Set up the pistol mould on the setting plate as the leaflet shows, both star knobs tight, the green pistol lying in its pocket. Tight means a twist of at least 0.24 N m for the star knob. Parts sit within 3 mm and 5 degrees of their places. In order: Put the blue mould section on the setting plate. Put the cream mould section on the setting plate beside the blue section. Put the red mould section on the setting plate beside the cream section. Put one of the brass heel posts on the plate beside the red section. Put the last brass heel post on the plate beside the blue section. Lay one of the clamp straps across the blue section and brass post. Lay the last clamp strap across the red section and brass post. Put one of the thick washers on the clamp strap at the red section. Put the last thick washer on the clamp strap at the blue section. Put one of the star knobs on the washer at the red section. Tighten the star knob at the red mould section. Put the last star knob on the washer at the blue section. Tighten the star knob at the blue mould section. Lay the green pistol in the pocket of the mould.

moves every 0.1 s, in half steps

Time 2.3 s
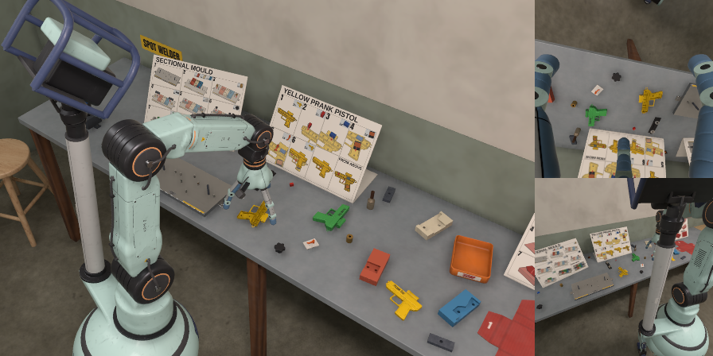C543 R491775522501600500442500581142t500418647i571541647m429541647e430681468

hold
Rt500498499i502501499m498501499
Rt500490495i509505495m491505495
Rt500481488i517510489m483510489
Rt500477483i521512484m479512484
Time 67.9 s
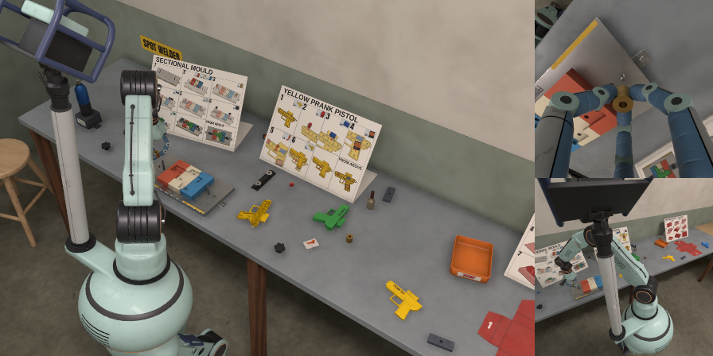C543 R395835647500600500528500596016t500483646i513507647m487508646e408718580

R500512500499502501500
R501526501
R501530501499500501500
R503530500
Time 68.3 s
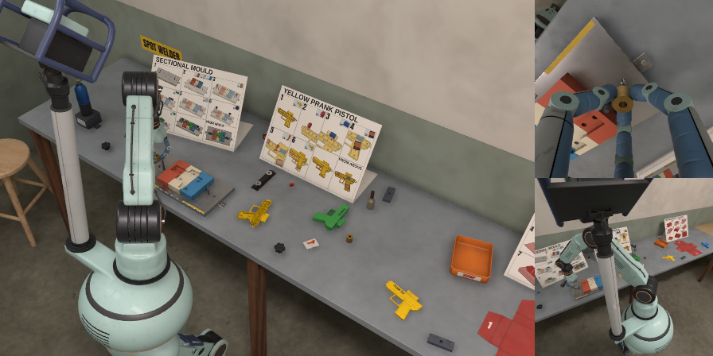C543 R395840647499600499529501596016t500483646i513507647m487508646e408721583

R503526500500500503500t500509496i489492494m509494495
R501526499t500510495i488491493m510494494
R501514499499500501500t500511495i487491492m512493493
R500504500m512493494
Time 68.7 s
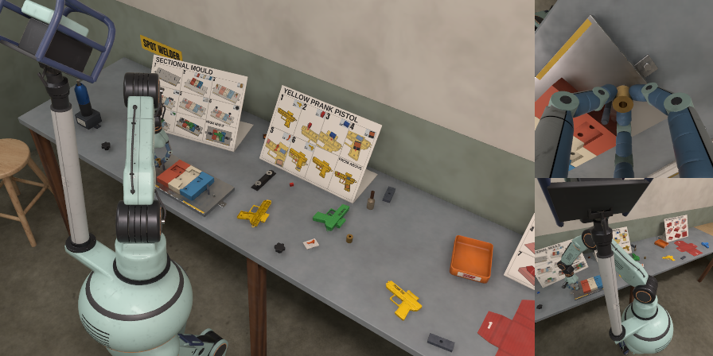C543 R396845647498600498529502596016t500483646i513507646m487508645e409724585

hold
R500500500
hold
R500502500
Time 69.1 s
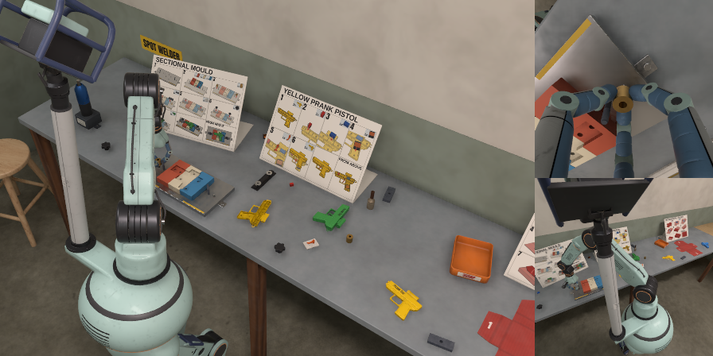C543 R396845647498600498529502596016t500483646i513507646m487508646e409724585

R500504500501500501500
R500506500
R500508500
R500510500
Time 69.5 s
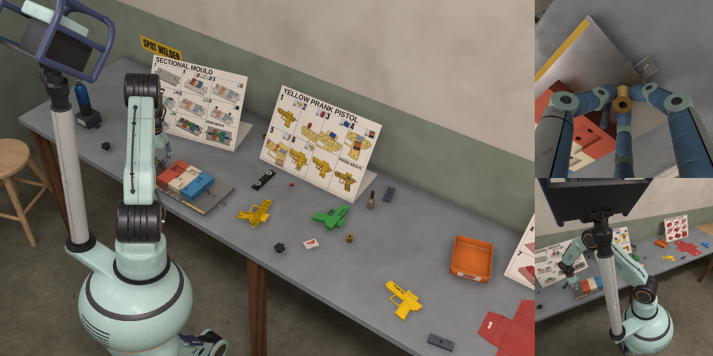C543 R396846647497600499529502596016t500483646i513507646m487508646e409724585

R500512500
R500512500
R500510500
R500508500
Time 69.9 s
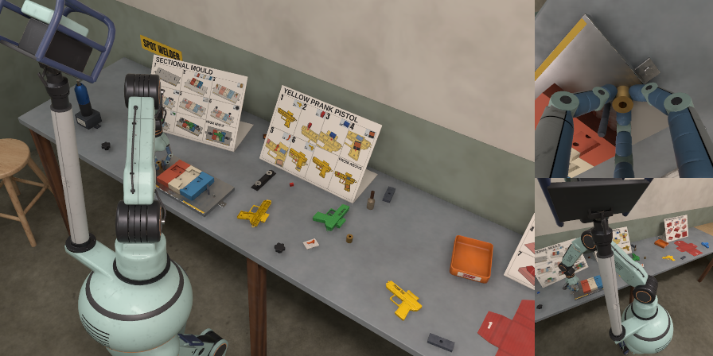C543 R396849647497600499529502596016t500483646i513507646m487508646e409726587

hold
R500500500
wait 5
Rt500509496i490492494m509495495
Rt500503498i496497498m504498498
Rt500499500i501500500m499500500
Rt500497500i502501500m497501500
Rt500495500i504502500m496502500
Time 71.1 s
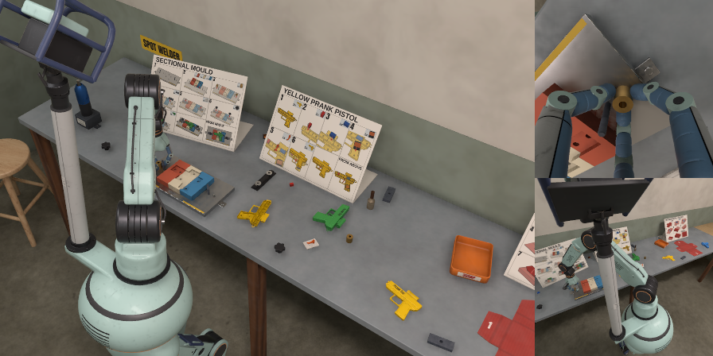C543 R396849647497600499529502596020t500480646i515508647m485509646e409726586

Rt500490500i510506500m491505500
Rt500493500i509505500m493505501
Rt500497500i505504500m495503501
hold
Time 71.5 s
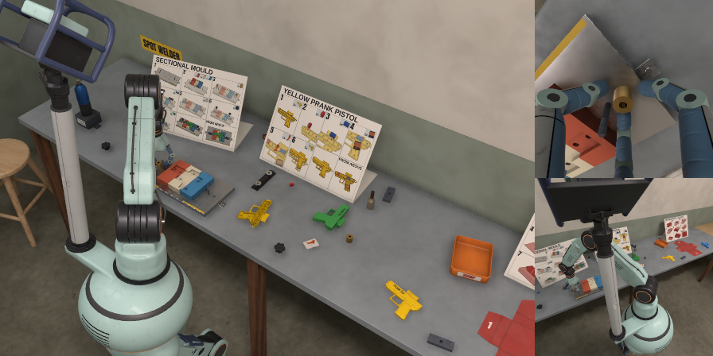C543 R396849647497600499529502596037t500473646i523513647m478513646e409726587

hold
R500472500m498501500
R503440500
R512414493500502500500m499500500
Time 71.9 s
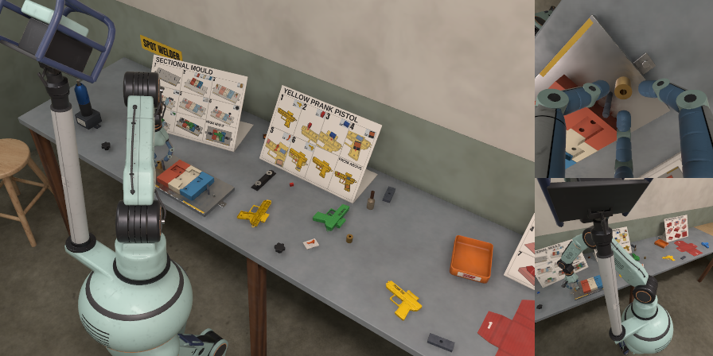C543 R396840647497600499529502596038t500473646i523514647m476514647e409722584

R528402485500506500500t500498500i502501500m498501500
R560426468499514499500
R590458453499522499500m499501500
R606484446497526500500i501500500
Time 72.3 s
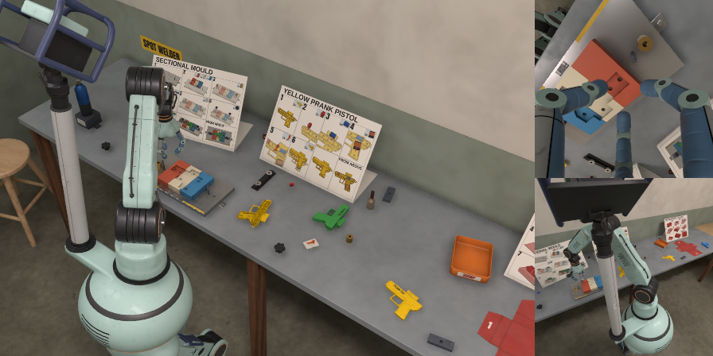C543 R411826639497600500540502591042t500471646i525515647m475514647e415711572

R609498443499528499500
R611502443499528499500
R610502441499526499500
R611504443497526497500
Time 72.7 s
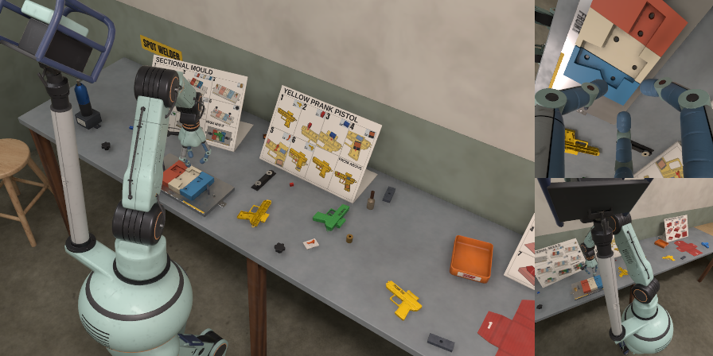C543 R436826626497600500558502581042t500471646i525515647m475514647e425706564

R609504443497526497500
R610504441500528497500
R610504444500528497500
R611504443499526499500
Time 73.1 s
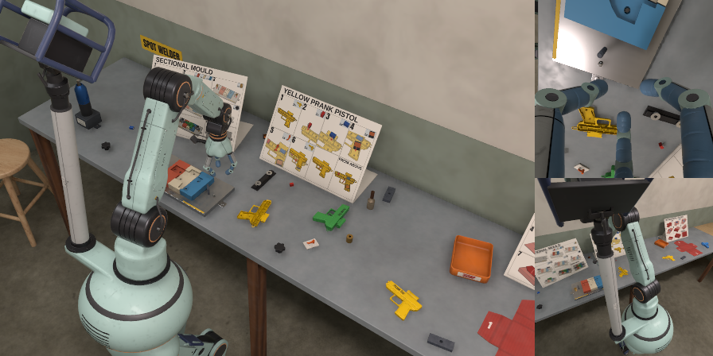C543 R460827613498600500574502567042t500471646i525515647m475514647e433704558

R610504444499526499500
R607504444498526496500
R609504443498526496500
R609504443499526499500
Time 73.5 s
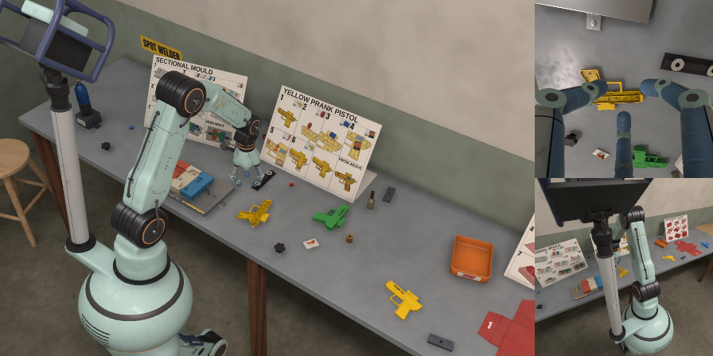C543 R484828600498600500586502551042t500471646i525515647m475514647e442705554

R610504444499526499500
R610504444500526497500
R611504443500526497500
R611504443497526497500
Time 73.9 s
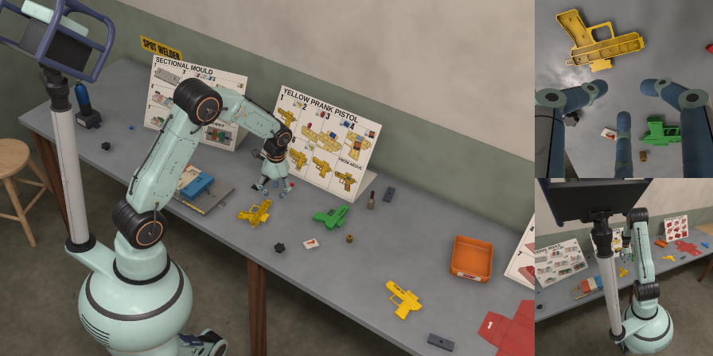C543 R509828588498600500594502533042t500471646i525515647m475514647e453709550

R613504444497528497500
R610504444500528497500
R611504443500526497500
R611504443500526497500
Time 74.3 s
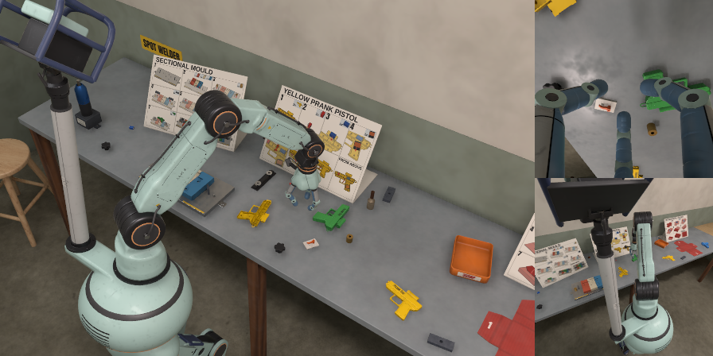C543 R533829575499600500599501513042t500471646i525515647m475514647e466717547

R609504443500526497500
R611504443500526497500
R610506444500526497500
R604512447500526497500
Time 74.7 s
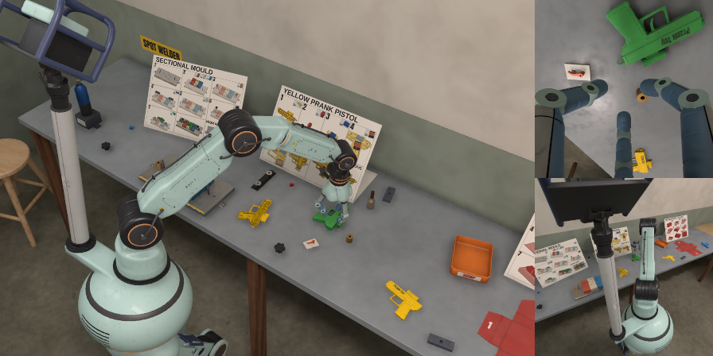C543 R557830562500600500600500492042t500471646i525515647m475514647e480728542

R596522450499524499500
R558536470499514499500
R524542489500506497500
R506528497
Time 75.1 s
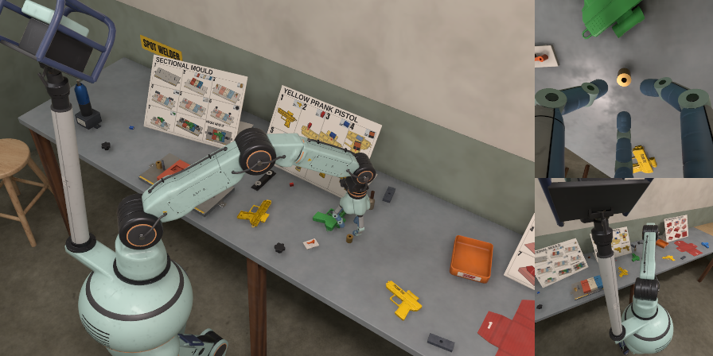C543 R568837556500600500598500483042t500471646i525515647m475514647e490742538

hold
hold
R499500501
hold
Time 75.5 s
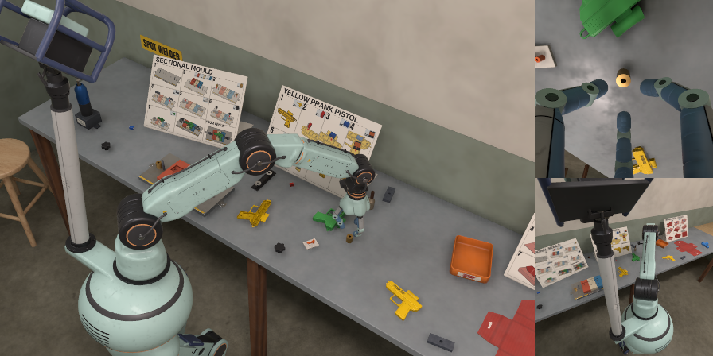C543 R568838556500600500599500483042t500471646i525515647m475514647e490742538

hold
R500520500
R500542497501500501500
R501548499
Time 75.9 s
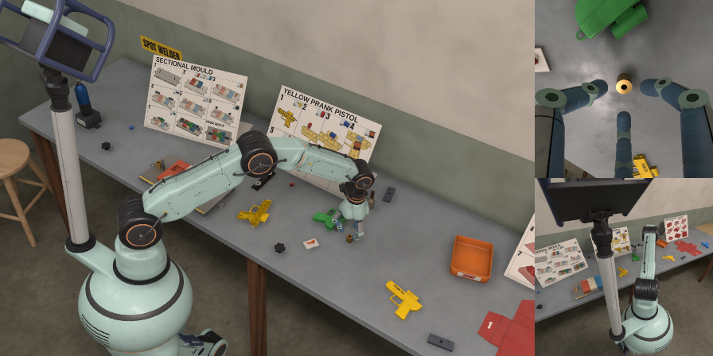C543 R568844556500600500599500483042t500471646i525515647m475514647e491744539

R500546500
R499542501
R500532500
R500518500
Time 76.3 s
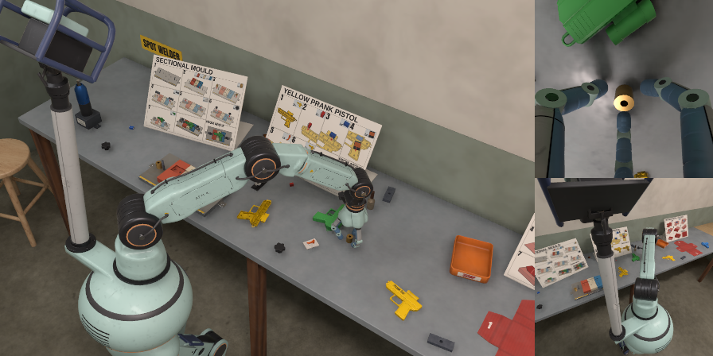C543 R568852556500600500599500483042t500471646i525515647m475514647e493749539

hold
hold
hold
Rt500505500i496497500m504498500
hold
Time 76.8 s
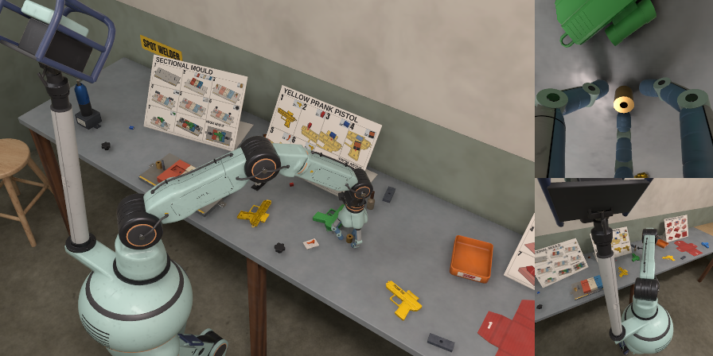C543 R568852556500600500599500483038t500474646i524513647m477514647e493749539

Rt500505500i496498500m504498500
Rt500505500i495498500m504497500
Rt500505500i495498500m504497500
Rt500505500i496497500m504497500
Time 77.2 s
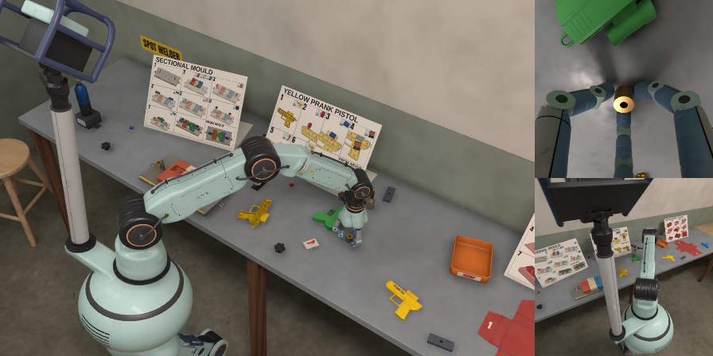C543 R568852556500600500599500483026t500480646i518511647m481511647e493749539

Rt500505500i496497500m505498500
Rt500505500i496497500m505498500
Rt500505500i495497500m505498500
Rt500501499i498499499m501499499
Rt500504497i494497496m506496496
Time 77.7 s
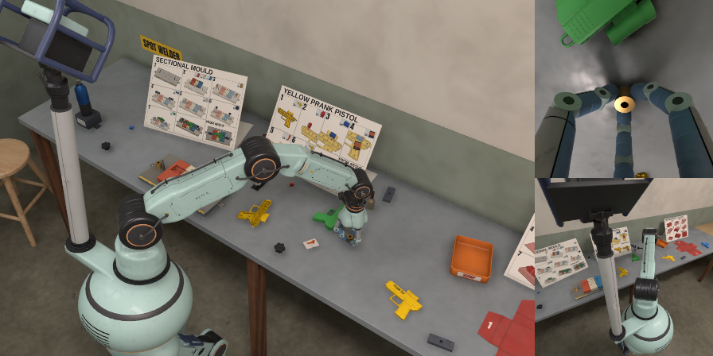C543 R568852556500600500599500483018t500484647i515509647m484509647e493749539

Rt500508495i489494493m511493493
Rt500511495i486492492m514492492
Rm513493493
hold
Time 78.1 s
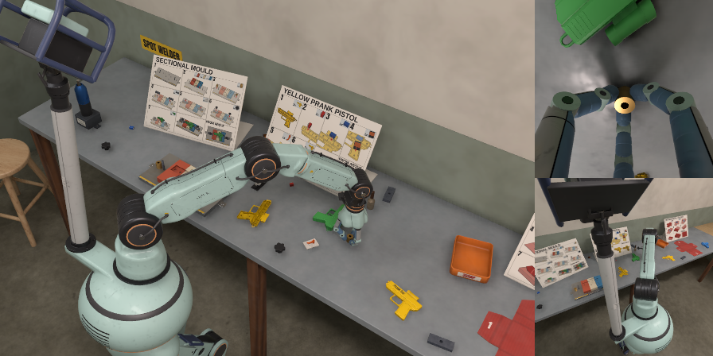C543 R568852556500600500599500483016t500485646i514508646m486508646e493749539

hold
R500496500
R500488500
R500464500
R499436501
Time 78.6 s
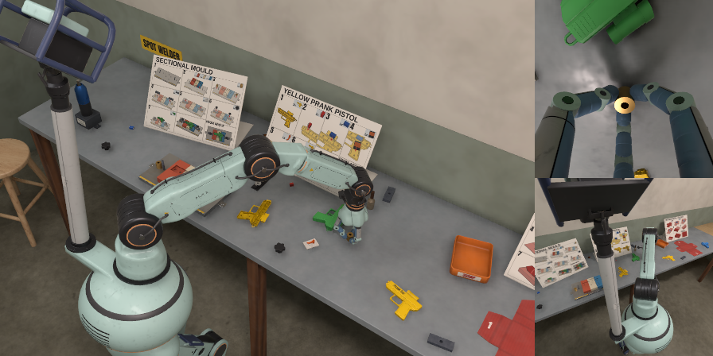C543 R568848556500600500599500483016t500485646i514508646m486508646e492747539

R492408503500498500500
R478392509500492500500
R443408523499478501500
R406442536499466501500
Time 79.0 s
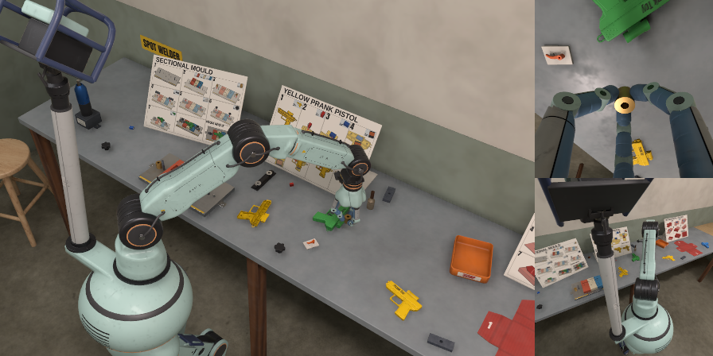C543 R562828559500600500600500491016t500485646i514508646m486508646e484732539

R387470545500458500500
R381490548499456501500
R378498548500456503500
R380500546500456503500
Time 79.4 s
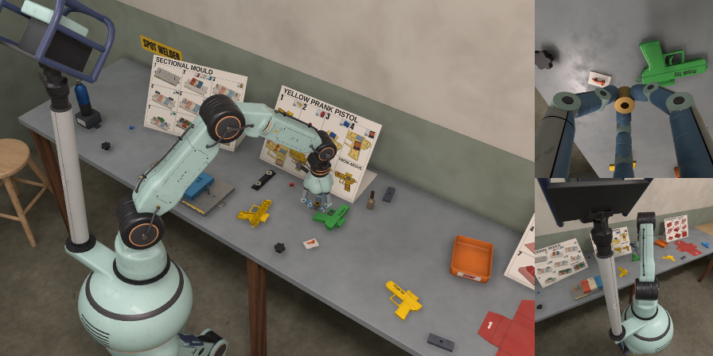C543 R536824569501600500597499523016t500485646i514508646m486508646e467715543

R376500548499454501500
R378500548499454501500
R378500548501454501500
R381500548501456501500
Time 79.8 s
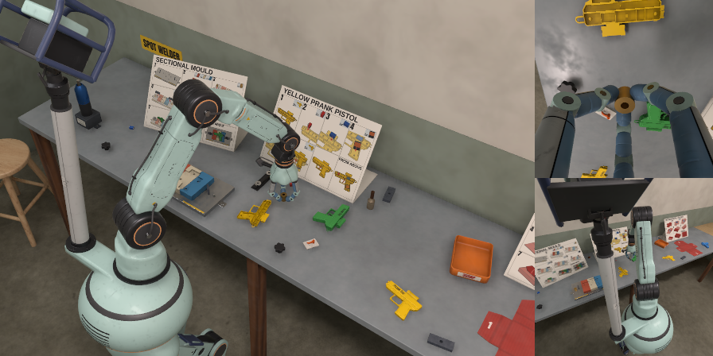C543 R509824580501600500583499555016t500485646i514508646m486508646e452706545

R381498548500456503500
R378498548500454503500
R378500548500456503500
R380500549500456503500
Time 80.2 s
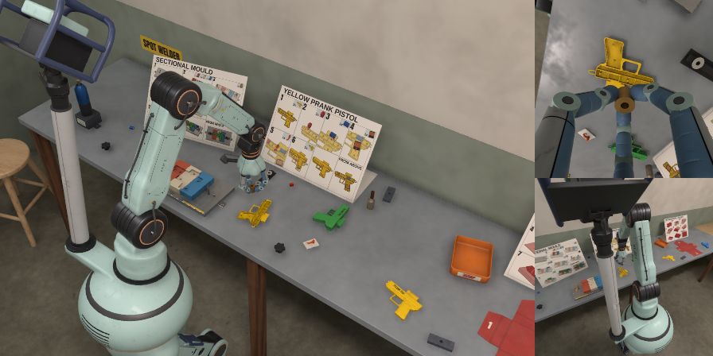C543 R483824590500600500560500580016t500485646i514508646m486508646e439700546

R380500549501454501500
R377500549501454501500
R381498548500456503500
R381500548500456503500
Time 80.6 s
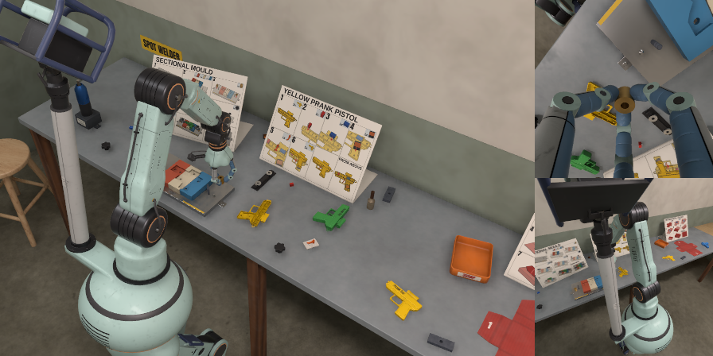C543 R456824600501600500529500596016t500485646i514508646m486508646e430698547

R383500549500456503500
R383500549500456503500
R380500549501456501500
R380500549501456501500i487491493m513494494
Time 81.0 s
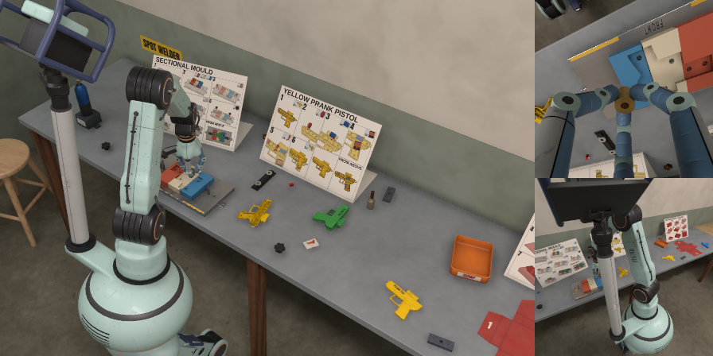C543 R429824611501600500495500600016t500485646i514508646m486508646e422699552

R383500549500456503500
R390500547500458503500
R412500538500468503500
R437502526500478503500
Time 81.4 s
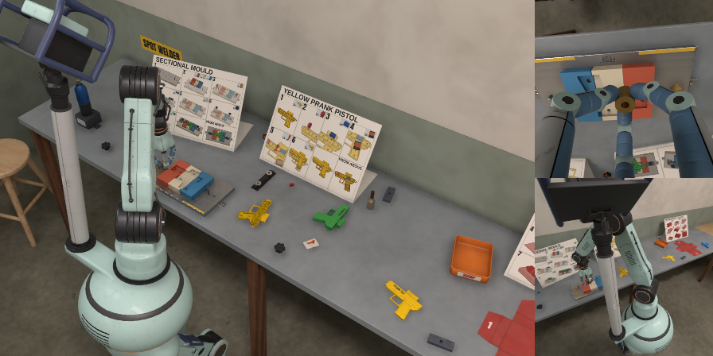C543 R406824620501600499466501594016t500485646i515507646m487509646e415701558

R467500515501488501500
hold
Ri485493492m511493494
R500500500
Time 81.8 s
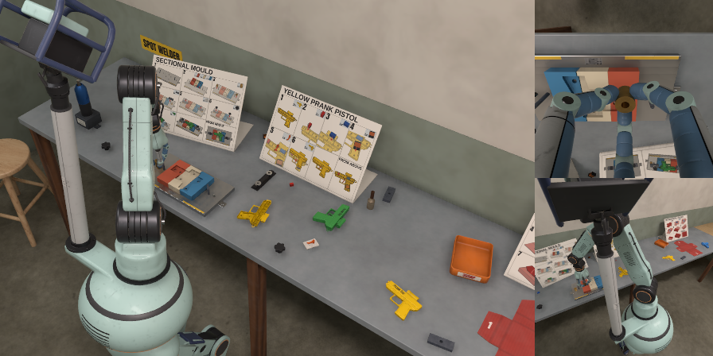C543 R402824622500600500461500592016t500485646i515507646m487509646e413702560

hold
B499498500
B497493500
B494488500
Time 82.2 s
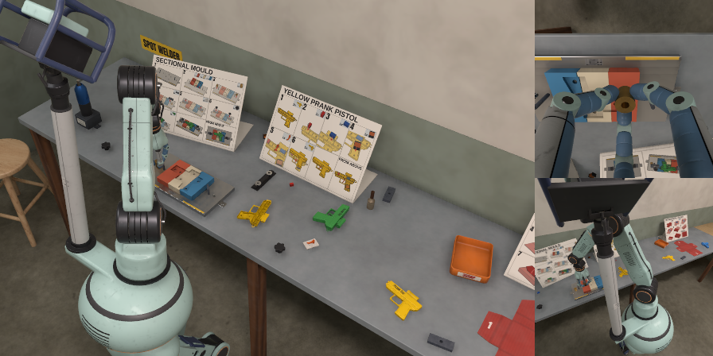C543 R402824621500600500461500592016t500485646i515508646m487508646e414702559

B491483500
B489479500
B488475500
B486472500
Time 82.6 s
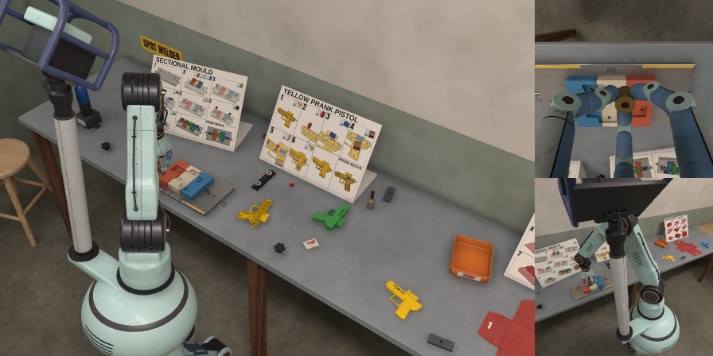C543 R407824612500600500461500592016t500485646i515508646m487508646e419702550

B485470500
B483467500
B482465500
B482464500
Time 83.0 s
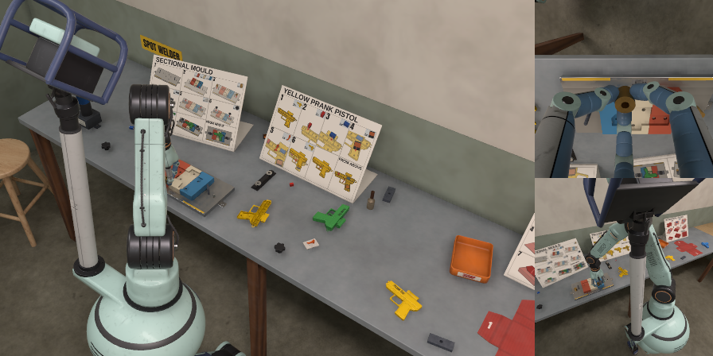C543 R414824598500600500461500592016t500485646i515508646m487508646e426702536

B482463501
B482463501
B482464500
B483467500
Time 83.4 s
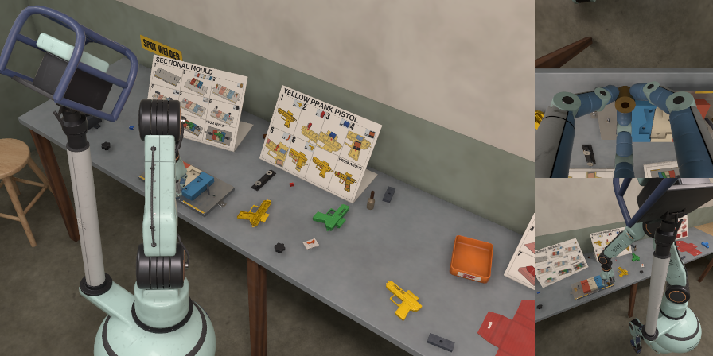C543 R423824582500600500461500592016t500485646i515508646m487508646e434702519

B484469500
B485471500
B487474500
B489477500
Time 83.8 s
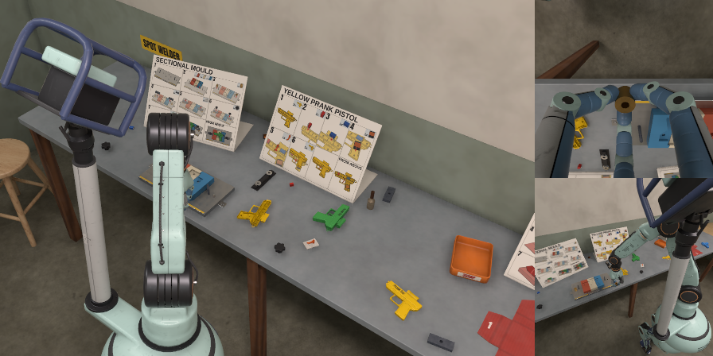C543 R429824569500600500461500592016t500485646i515508646m487508646e441702506

B491482500
Ri485493492m510493495 B493487500
B495491500
B498495500
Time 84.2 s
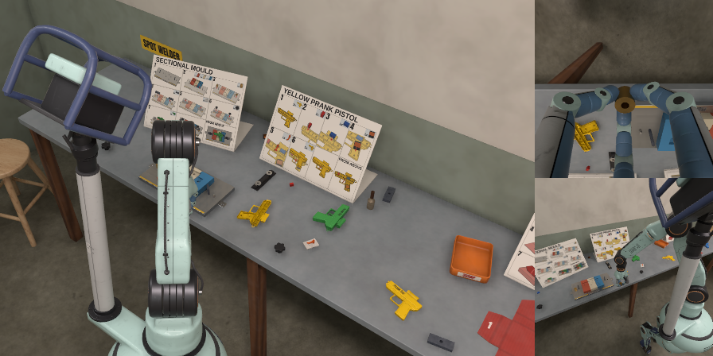C543 R433824562500600500461500592016t500485646i514508646m486508646e444702500

B502497500
Rt501510495m512493493 B508494500
B515488500
B523482500
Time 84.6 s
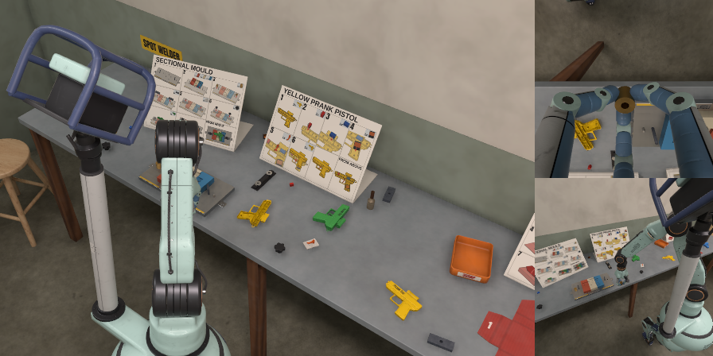C543 R436824563501600500461500592016t500485646i514508646m486508646e449702501

R506500500 B529476500
B534472501
B538469501
B541467500
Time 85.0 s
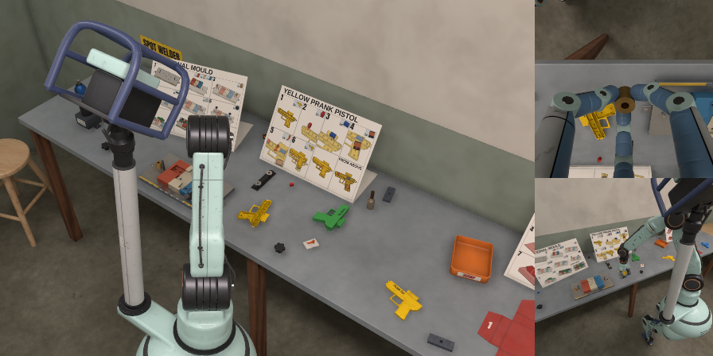C543 R455824568500600500461500592016t500485646i514508646m486508646e467702506

B543466500
B544465500
B543466501
B541467501
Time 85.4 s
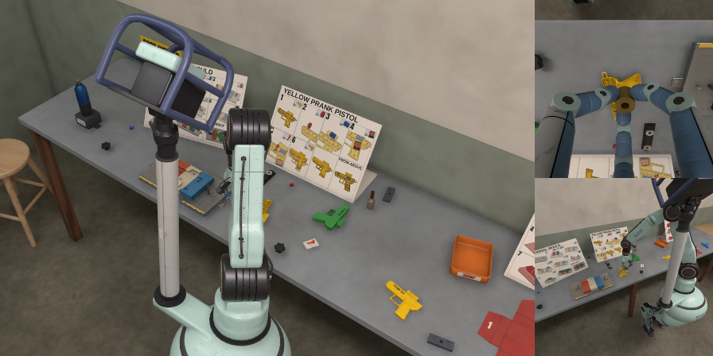C543 R479824575500600500461500592016t500485646i514508646m486508646e490702513

Rt501509496i486491492m512494494 B538469500
B534472500
B529477500
B522483500
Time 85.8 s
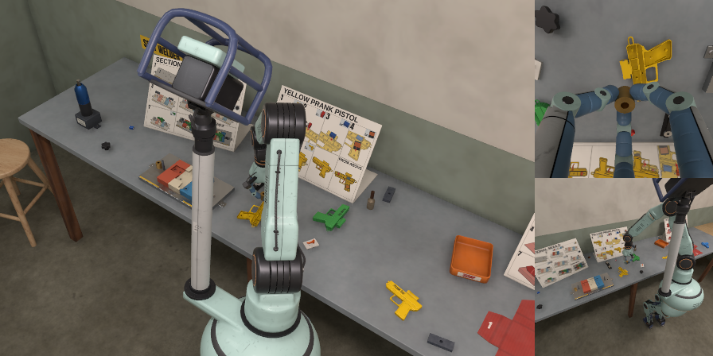C543 R498824580500600500460500592016t500485646i515508646m486508646e509702518

R496500499500500500500 B516488500
B509493500
hold
hold
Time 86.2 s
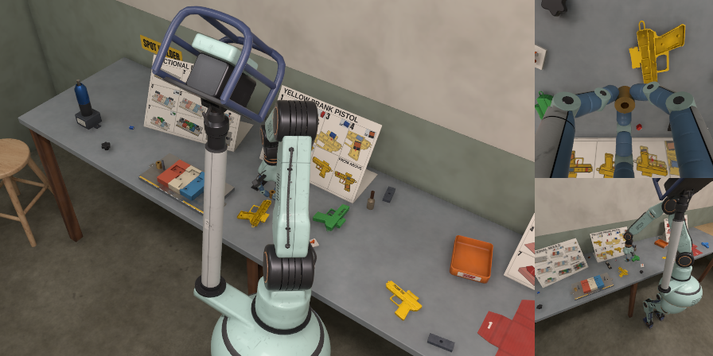C543 R503824582500600500460500592016t500485646i515508646m486508646e515702520

hold
hold
hold
hold
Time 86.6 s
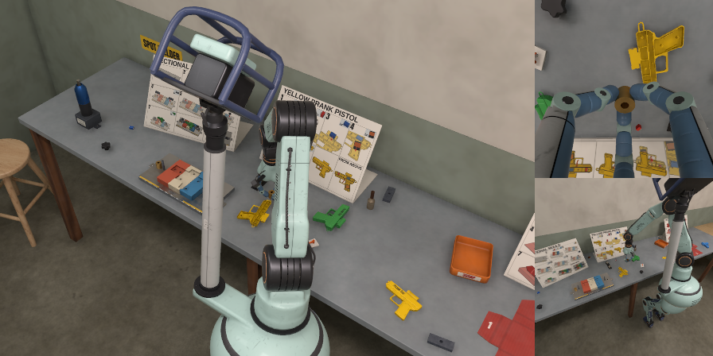C543 R503824582500600500460500592016t500485646i515508646m486508646e515702520

hold
R475502512500492500500
R447504524500480500500
R420506535500472500500
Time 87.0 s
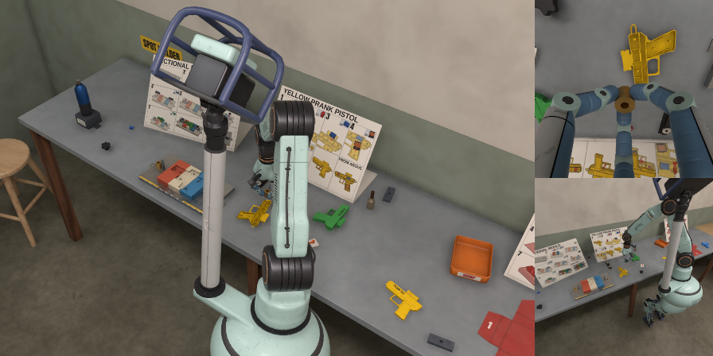C543 R497825584500600500454500589016t500485646i515508646m486508646e512703522

R401508544500464500500
R394510549500462500500
R391510549501460501500
R388510549501460501500
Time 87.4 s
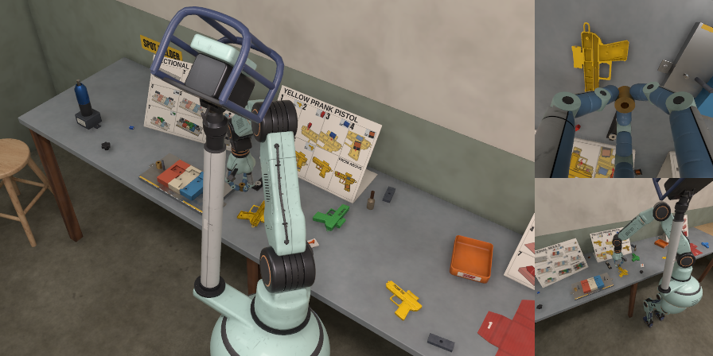C543 R474827595501600500431501572016t500485646i515508646m486508646e501711532

R391510549501462501500
R391514549501462501500
R402522543500464503500
R439532527500476503500
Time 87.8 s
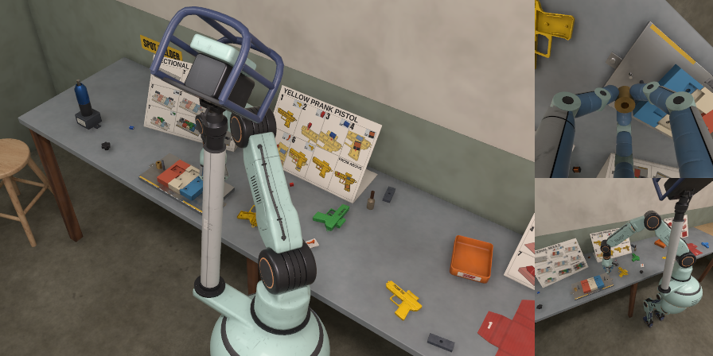C543 R451830605500600499413501550016t500485646i515508646m486508646e488723540

R471536514501490501500
R493522504501498501500
hold
R501500501
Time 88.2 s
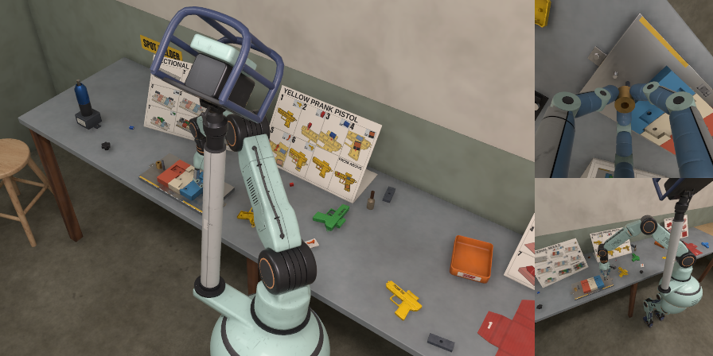C543 R447835607500600500411500546016t500485646i515508646m486508646e485727543

Rt501510495i485493492
R503502500
R507512498
R510524498
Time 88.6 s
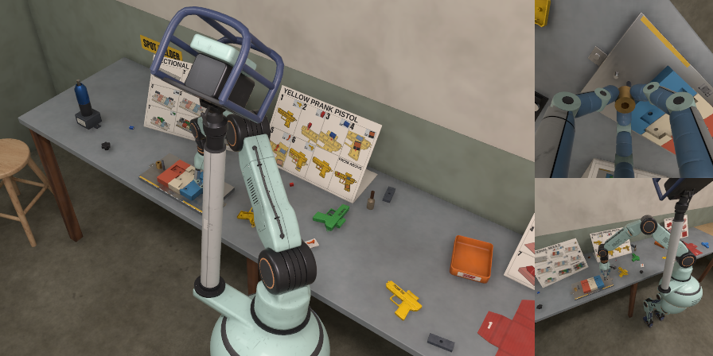C543 R448836607500600500411500546016t500485646i514508646m486508646e485727543

R510530498
R510530498501500499500
R511528497
R510524498
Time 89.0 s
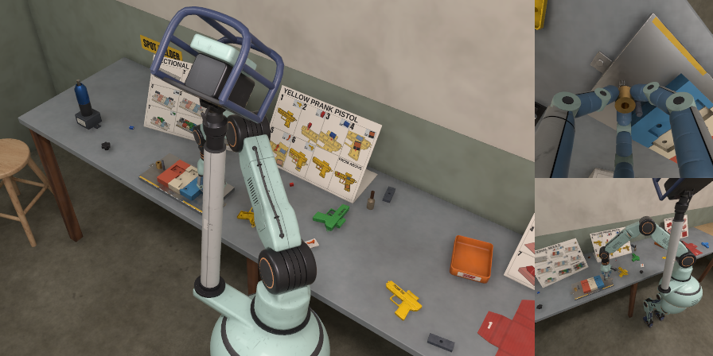C543 R450843606500600500411500546016t500485646i514508646m486508646e485730545

R507514498499500499500
hold
hold
hold
R499500499
